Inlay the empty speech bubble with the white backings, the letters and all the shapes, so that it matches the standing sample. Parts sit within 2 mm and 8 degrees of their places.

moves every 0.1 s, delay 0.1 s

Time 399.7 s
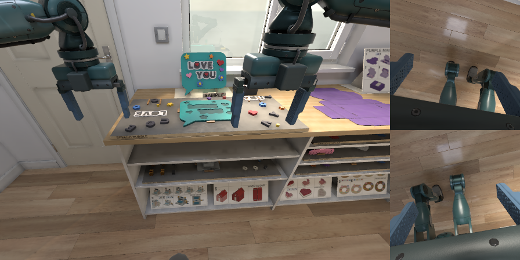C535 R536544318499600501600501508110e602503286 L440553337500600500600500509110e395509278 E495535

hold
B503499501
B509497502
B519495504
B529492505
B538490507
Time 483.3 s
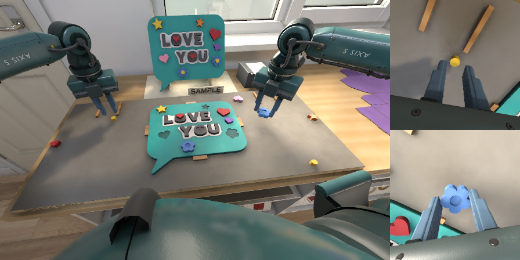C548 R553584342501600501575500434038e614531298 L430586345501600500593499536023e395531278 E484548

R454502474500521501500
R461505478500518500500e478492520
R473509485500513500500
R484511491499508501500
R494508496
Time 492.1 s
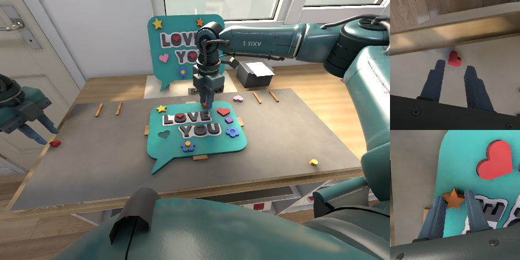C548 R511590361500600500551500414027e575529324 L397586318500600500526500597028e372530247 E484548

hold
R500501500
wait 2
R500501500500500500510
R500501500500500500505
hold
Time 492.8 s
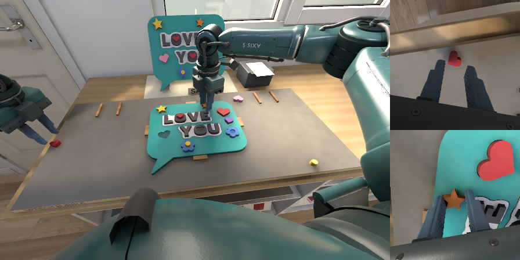C548 R511591361500600500551500414032e575529324 L397586318500600500526500597028e372530247 E484548

hold
hold
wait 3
R500495500
R500487500
R505484502500500500507
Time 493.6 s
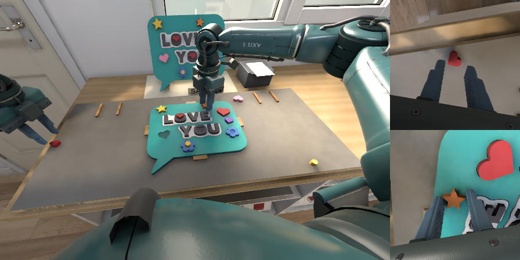C548 R511589360500600500551500414032e575529324 L397586318500600500526500597028e372530247 E484548

R515488506e511492495
R528494511500501500500
R539498515
R545500518500502500500
R546500518
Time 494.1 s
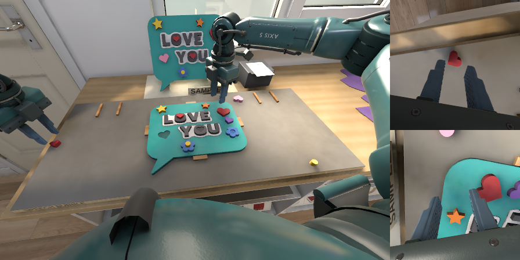C548 R524585365500600500550500413039e582527321 L397586318500600500526500597028e372530247 E484548

R543500517500501500500
R537500515500501500500
R528500511
R518500507
R510500503
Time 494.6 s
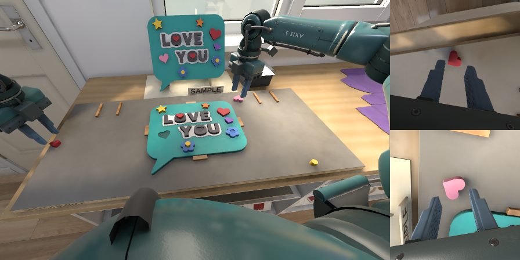C548 R543585373500600500548500412039e592529317 L397586318500600500526500597028e372530247 E484548

hold
hold
hold
hold
R499512501
R499522501
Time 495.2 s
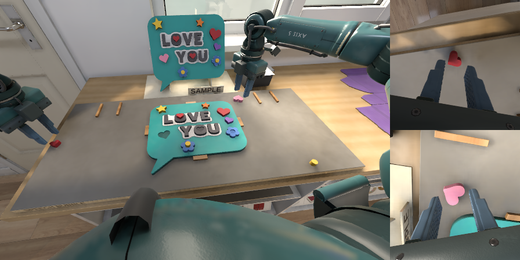C548 R545585373500600500548500412039e593529316 L397586318500600500526500597028e372530247 E484548

R500520500
R500509500500500500485
R500503500
hold
hold
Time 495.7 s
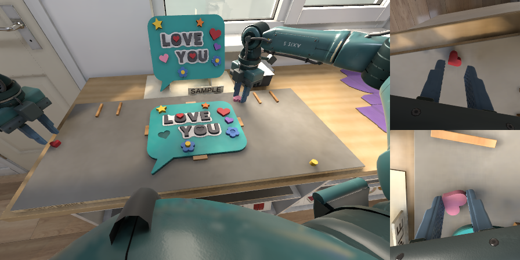C548 R544592373500600500548500412031e593532317 L397586318500600500526500597028e372530247 E484548

R500499500
R500492500500500500493e500493499
R498483499501502500504
R490479494500511500500
R480480487500521500500
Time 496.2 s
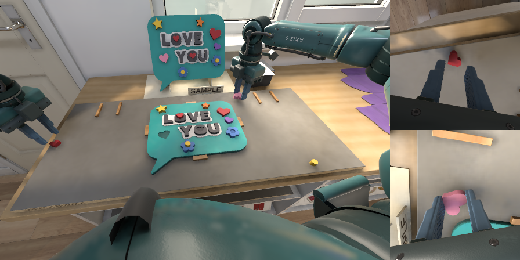C548 R544587373500600501546501411030e593529316 L397586318500600500526500597028e372530247 E484548

R469485478500532500500
R461489472500541500500
R457495470499546500500
R457499470500547500500e481491508
R457501470500547500500e479491508
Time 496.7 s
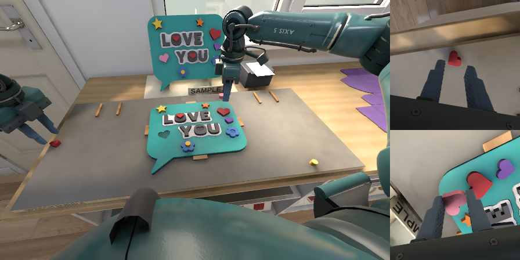C548 R525581360500600500481500402030e588525318 L397586318500600500526500597028e372530247 E484548

R457500470500547500500e476491508
R457500470500547500500e473491508
R457500471500547500500e470491508
R457500471500547501500e468491507
R457500470500547501500
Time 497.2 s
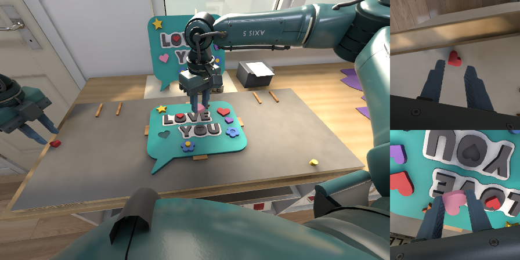C548 R502582345501600501414501449030e574520323 L397586318500600500526500597028e372530247 E484548

R457500470500547500500
R458501471500546500500
R462507475500541501500
R469513479500535501500
R479514485500524500500
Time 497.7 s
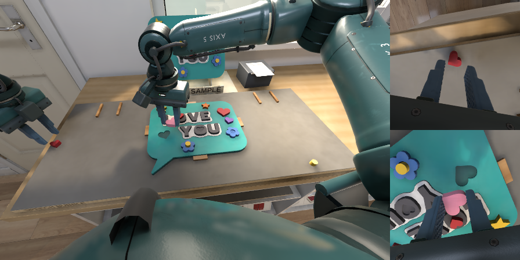C548 R480584331500600500403500525030e555516325 L397586318500600500526500597028e372530247 E484548

R487511491500514500500
R494507496500507501500
hold
R501500500500500500500
hold
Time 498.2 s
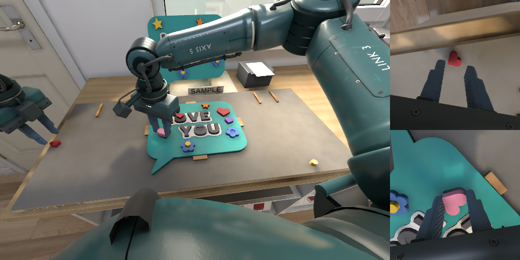C548 R476588327499600500410499543030e549518325 L397586318500600500526500597028e372530247 E484548

R500500501 L500501500
R500502500 L500507500
R500504500500499500500 L501514500
R500506500 L501516500
R500506500 L500513500
R500505499 L500508501
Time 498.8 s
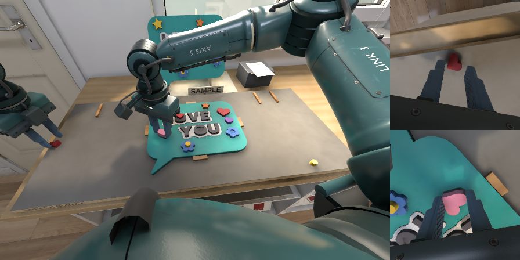C548 R476589327500600500409500542030e549518325 L397591318500600500526500597028e372532248 E484548

R500504499 L500505500
hold
L500501500
hold
hold
R500501500500500500510 L500500500500500500485
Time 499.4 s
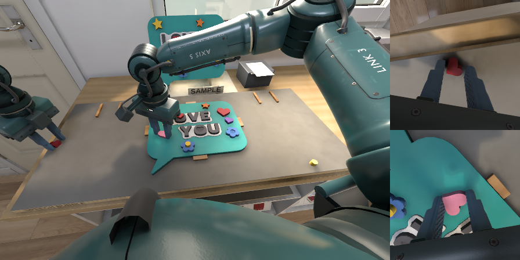C548 R475590327500600501409499542030e548519325 L397593318500600500526500597028e372533248 E484548

R500501500500500500505
R500501500
hold
R500495500 L500495500
R500487501 L500487500500500500493
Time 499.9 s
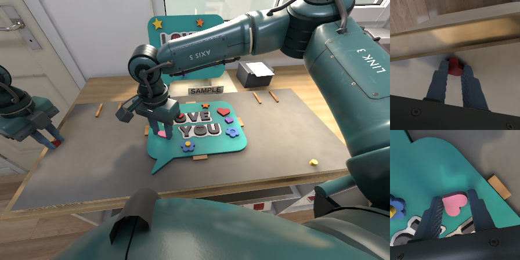C548 R475591327500600501409499542035e548519325 L397593318500600500526500597019e372533248 E484548

R508481499 L507479501500500500504
R523482495500501500500e523486496 L520477502500502500500
R541488491500501500487 L537481504500504500500
R556495487 L551490506500505500500e513491524
R565499485499501499500 L558498507500505500500e518492531
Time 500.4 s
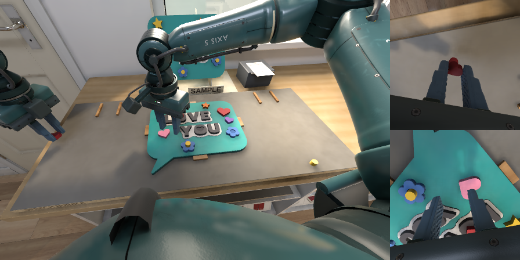C548 R485583325499600501410499543034e558514324 L405584319501600500529500596019e374529251 E484548

R567499484 L561501507500506500500e521494533
R567500484500501499500 L561501507500506499500e524497534
R567500485500501500500 L561500507500506499500e527497534
R568500485499502500500 L560500507500506500500e531496534
R568500485 L560500507500506500500
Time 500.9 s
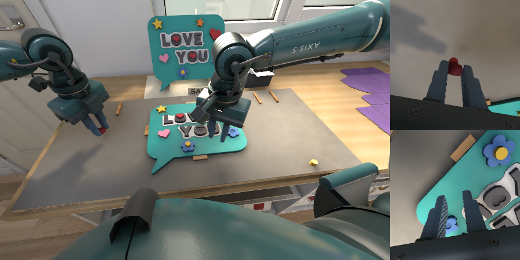C548 R519583317499600501410499544022e593516313 L437584323501600500538500592019e385526268 E484548

R567500484500501499500 L560500507500505500500
R567500485 L560500507500505499500
R567500485500501499500 L560500507501506499500
R567500486 L560500507501506500500
R563500487500501499500 L560500507500506500500
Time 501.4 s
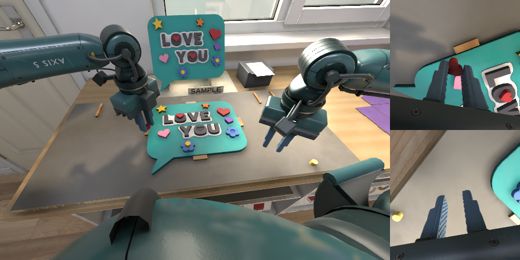C548 R554583309499600501412499547022e624534281 L468584326500600499548500588019e406526285 E484548

R556500488 L561500507500506500500
R542502491 L556500506500505499500
R528507495e501508468 L549501505501505499500
R515508497e500498482 L536504505501504500500
R506504499 L523509503
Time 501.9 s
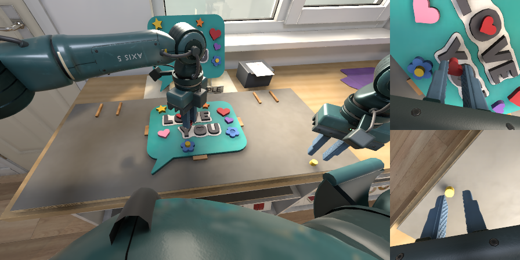C548 R579584303499600501412499548022e630551252 L498584329500600499556500583019e432527294 E484548

L511509502500501500500
L504505501
hold
hold
hold
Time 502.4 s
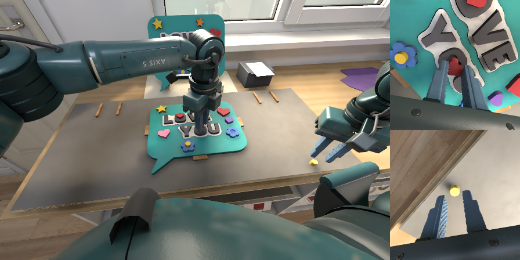C548 R581585302500600501412500548022e630550250 L505587330500600500558500581019e439528295 E484548

R501508500500501500500e500496496 L500503500500501499500
R501515500e501492493 L500505499
R501516500 L500506499
R500512500 L500506500
R500508500 L500505500
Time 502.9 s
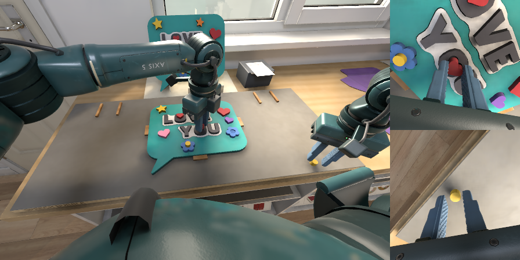C548 R581590303501600500412500548022e630548248 L505589330501600500559500581019e438529295 E484548

R500505500 L500504500
R500502500
hold
hold
R500500500500500500486 L499501500500500500510
L499501500500500500505
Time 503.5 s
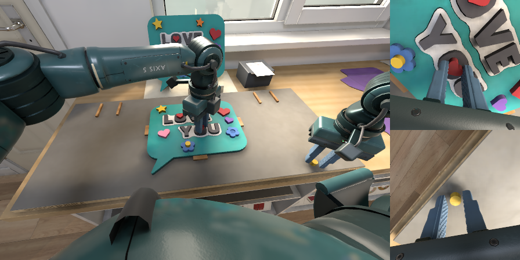C548 R581592302501600501412500548022e630548247 L505590330501600500559500581019e438530295 E484548

hold
hold
hold
hold
R500495500 L500496500
R500487500 L501487500
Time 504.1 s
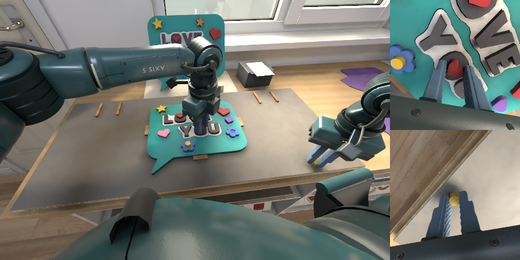C548 R581592302501600501413500548013e630548247 L505590330501600500559500581024e438530295 E484548

R495481503 L493481499500500500540
R485480507 L479480496500500500540
R473484513499499500500 L461483493500500500540
R463492519 L447485490500500500540e449486487
R457499522500498500500 L439488488500500500540e443489482
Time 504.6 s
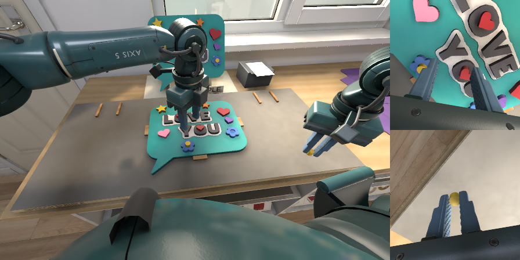C548 R573583307500600500412500548013e630545258 L494581328501600500559499581049e430526293 E484548

R456501522 L436488488499500500540
R456500522 L436489487499500500540
R456500522500499501500 L436489487499500501538
R455500523500498501500 L436488487
R455501523e466482546 L436488488
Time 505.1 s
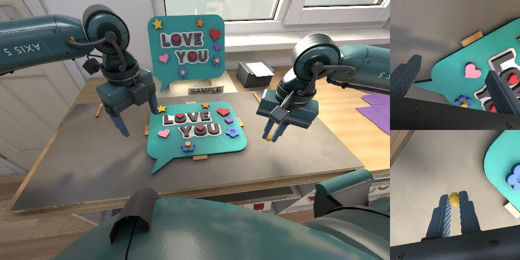C548 R550584319500600500411500545013e620533288 L460575321501600500559500581094e401522281 E484548

R458500521501499500500 L440489489500500500500
R464499519501499500500 L448491490
R473502514 L461493492
R483507509 L476495495
R492507504 L487497497
